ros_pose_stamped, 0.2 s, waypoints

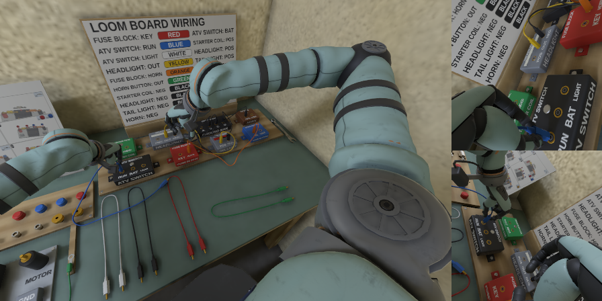R 460 -197 203, 0 0 -100, 94 35 0, 13, tips 15 22 90, 14 57 91, 6 37 62. L 582 -20 74, 7 8 -99, -77 64 -1, 0, tips 12 -30 104, 13 -48 105, 6 -37 53. Base. Head -38 43. Camera 105 -52 547, 51 -45 -73, -61 -79 5
right_pose: {position: {x: 0.4597, y: -0.1974, z: 0.2032}, orientation: {x: 0.570, y: 0.821, z: 0.001, w: 0.001}}
right_gripper: {position: 0.0128}
right_thumb: {thumb_x: 0.0148, thumb_y: 0.0216, thumb_z: 0.0903}
right_index: {index_x: 0.0144, index_y: 0.0570, index_z: 0.0914}
right_middle: {middle_x: 0.0056, middle_y: 0.0370, middle_z: 0.0618}
left_pose: {position: {x: 0.5818, y: -0.0204, z: 0.0744}, orientation: {x: -0.424, y: 0.904, z: 0.019, w: 0.050}}
left_gripper: {position: 0.0004}
left_thumb: {thumb_x: 0.0117, thumb_y: -0.0297, thumb_z: 0.1044}
left_index: {index_x: 0.0133, index_y: -0.0482, index_z: 0.1054}
left_middle: {middle_x: 0.0055, middle_y: -0.0372, middle_z: 0.0535}
base: {forward: 0.0000, left: 0.0000, turn_left: 0.000}
head: {pan: -0.662, tilt: 0.751}

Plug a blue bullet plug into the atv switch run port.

right_pose: {position: {x: 0.4599, y: -0.1969, z: 0.2021}, orientation: {x: 0.569, y: 0.822, z: 0.003, w: -0.002}}
right_gripper: {position: 0.0126}
right_thumb: {thumb_x: 0.0149, thumb_y: 0.0213, thumb_z: 0.0904}
right_index: {index_x: 0.0143, index_y: 0.0571, index_z: 0.0914}
right_middle: {middle_x: 0.0056, middle_y: 0.0367, middle_z: 0.0615}
left_pose: {position: {x: 0.5812, y: -0.0199, z: 0.0697}, orientation: {x: -0.424, y: 0.904, z: 0.020, w: 0.050}}
left_gripper: {position: 0.0000}
left_thumb: {thumb_x: 0.0136, thumb_y: -0.0418, thumb_z: 0.1006}
left_index: {index_x: 0.0153, index_y: -0.0356, index_z: 0.1005}
left_middle: {middle_x: 0.0054, middle_y: -0.0370, middle_z: 0.0538}
base: {forward: 0.0000, left: -0.0001, turn_left: 0.000}
head: {pan: -0.661, tilt: 0.751}
